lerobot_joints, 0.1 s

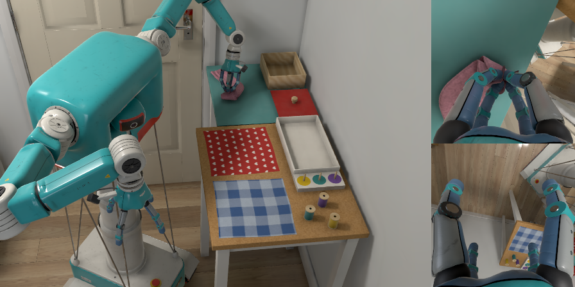R joints 68 89 -38 115 110 -108 -43, 363 -386 331, 0 0 -100, 0 100 0, 126, tips 0 -73 123, 72 0 123, 0 72 123, -72 0 123. L joints 30 115 -83 104 -35 42 -118, 213 567 55, 6 -36 -93, 18 -91 36, 2, tips 0 9 124, 9 0 124, 0 -7 121, -10 0 124. Torso joints 453. Base. Camera 838 -1020 1282, -29 68 -67, 91 41 3
{"right_j1.pos": 67.7, "right_j2.pos": 89.3, "right_j3.pos": -37.6, "right_j4.pos": 114.5, "right_j5.pos": 109.9, "right_j6.pos": -108.2, "right_j7.pos": -43.2, "right_grip.pos": 100, "right_thumb_x.pos": 0.0, "right_thumb_y.pos": -72.6, "right_thumb_z.pos": 123.2, "right_index_x.pos": 72.4, "right_index_y.pos": 0.0, "right_index_z.pos": 123.3, "right_middle_x.pos": 0.0, "right_middle_y.pos": 72.4, "right_middle_z.pos": 123.3, "right_ring_x.pos": -72.4, "right_ring_y.pos": 0.0, "right_ring_z.pos": 123.3, "left_j1.pos": 30.0, "left_j2.pos": 115.5, "left_j3.pos": -83.3, "left_j4.pos": 104.2, "left_j5.pos": -35.4, "left_j6.pos": 42.5, "left_j7.pos": -117.7, "left_grip.pos": 2, "left_thumb_x.pos": 0.0, "left_thumb_y.pos": 8.5, "left_thumb_z.pos": 123.9, "left_index_x.pos": 9.4, "left_index_y.pos": 0.0, "left_index_z.pos": 124.1, "left_middle_x.pos": 0.0, "left_middle_y.pos": -6.9, "left_middle_z.pos": 121.0, "left_ring_x.pos": -10.3, "left_ring_y.pos": 0.0, "left_ring_z.pos": 124.0, "t1.pos": 452.7, "forward.pos": 0.0, "left.pos": 0.0, "turn_left.pos": 0.0}

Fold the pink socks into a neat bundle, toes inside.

{"right_j1.pos": 67.7, "right_j2.pos": 89.4, "right_j3.pos": -37.6, "right_j4.pos": 114.6, "right_j5.pos": 109.9, "right_j6.pos": -108.2, "right_j7.pos": -43.2, "right_grip.pos": 100, "right_thumb_x.pos": 0.0, "right_thumb_y.pos": -72.5, "right_thumb_z.pos": 123.2, "right_index_x.pos": 72.3, "right_index_y.pos": 0.0, "right_index_z.pos": 123.3, "right_middle_x.pos": 0.0, "right_middle_y.pos": 72.3, "right_middle_z.pos": 123.3, "right_ring_x.pos": -72.3, "right_ring_y.pos": 0.0, "right_ring_z.pos": 123.3, "left_j1.pos": 29.6, "left_j2.pos": 111.6, "left_j3.pos": -87.3, "left_j4.pos": 91.6, "left_j5.pos": -19.9, "left_j6.pos": 52.9, "left_j7.pos": -132.0, "left_grip.pos": 0, "left_thumb_x.pos": 0.0, "left_thumb_y.pos": -20.3, "left_thumb_z.pos": 101.4, "left_index_x.pos": -29.2, "left_index_y.pos": 0.0, "left_index_z.pos": 88.9, "left_middle_x.pos": 0.0, "left_middle_y.pos": 25.1, "left_middle_z.pos": 92.8, "left_ring_x.pos": 28.2, "left_ring_y.pos": 0.0, "left_ring_z.pos": 88.9, "t1.pos": 452.7, "forward.pos": 0.0, "left.pos": 0.0, "turn_left.pos": 0.0}
